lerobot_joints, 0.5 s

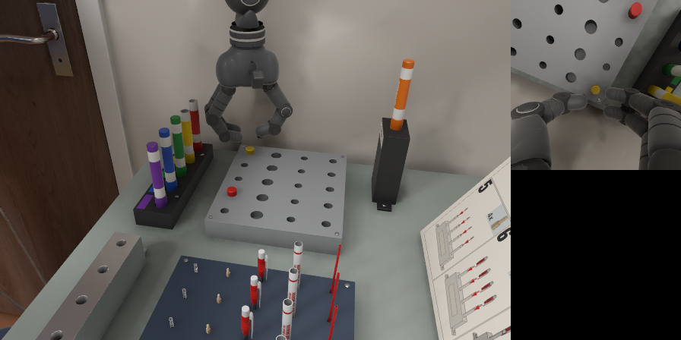R joints 112 8 -114 105 -65 16 0, 675 111 31, 0 -1 -100, -100 -9 0, 26, tips 0 -25 159, 15 23 160, -15 23 160. Torso joints 585. Camera 633 -598 418, 6 83 -55, 100 -8 -1
{"j1.pos": 112.4, "j2.pos": 7.8, "j3.pos": -114.1, "j4.pos": 104.6, "j5.pos": -65.0, "j6.pos": 16.3, "j7.pos": 0.5, "grip.pos": 17, "thumb_x.pos": 0.0, "thumb_y.pos": -25.0, "thumb_z.pos": 158.7, "index_x.pos": 15.2, "index_y.pos": 23.4, "index_z.pos": 159.9, "middle_x.pos": -15.2, "middle_y.pos": 23.3, "middle_z.pos": 160.1, "t1.pos": 584.5}

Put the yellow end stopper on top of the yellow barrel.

{"j1.pos": 110.3, "j2.pos": 7.5, "j3.pos": -115.1, "j4.pos": 104.4, "j5.pos": -64.1, "j6.pos": 13.7, "j7.pos": 0.5, "grip.pos": 17, "thumb_x.pos": 0.0, "thumb_y.pos": -25.4, "thumb_z.pos": 158.8, "index_x.pos": 15.2, "index_y.pos": 23.5, "index_z.pos": 159.9, "middle_x.pos": -15.2, "middle_y.pos": 23.2, "middle_z.pos": 160.1, "t1.pos": 584.6}
